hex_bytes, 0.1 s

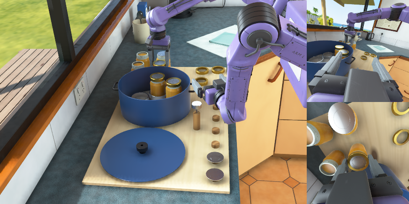R -17 706 1518, 0 100 0, 96 0 -28, 61. L 155 631 1177, -25 0 97, 97 0 25, 94. Base. Camera 817, -3 51 86, 100 6 0

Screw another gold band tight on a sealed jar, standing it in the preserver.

8008007948018007F0762800800800800800800007800800800
